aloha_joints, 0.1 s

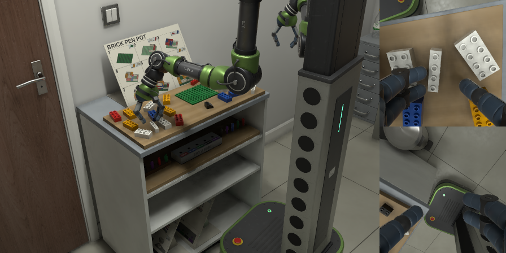R joints 55 -17 131 42 -106 109, 287 -395 205, 0 0 -100, -87 -50 0, 46, tips 0 -32 145, 12 31 147, -12 31 147. L joints 8 -5 98 -33 -74 -118, 453 329 74, -1 -3 -100, 39 92 -3, 37, tips 0 28 146, 12 -27 147, -12 -26 147. Torso joints 772. Base. Camera -683 1331 930, 58 -63 -51, -75 -66 -3
[0.142, -0.081, 1.713, -0.582, -1.297, -2.051, 0.30, 0.000, 0.028, 0.146, 0.012, -0.027, 0.147, -0.012, -0.026, 0.147, 0.967, -0.295, 2.285, 0.726, -1.842, 1.908, 0.36, 0.000, -0.032, 0.145, 0.012, 0.031, 0.147, -0.012, 0.031, 0.147, 0.772, 0.000, 0.000, 0.000]

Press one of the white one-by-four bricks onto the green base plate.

[0.125, -0.088, 1.754, -0.583, -1.335, -2.055, 0.30, 0.000, 0.028, 0.146, 0.012, -0.027, 0.147, -0.012, -0.027, 0.147, 0.967, -0.295, 2.285, 0.726, -1.842, 1.908, 0.37, 0.000, -0.032, 0.145, 0.012, 0.032, 0.146, -0.012, 0.032, 0.146, 0.772, 0.000, 0.000, 0.000]
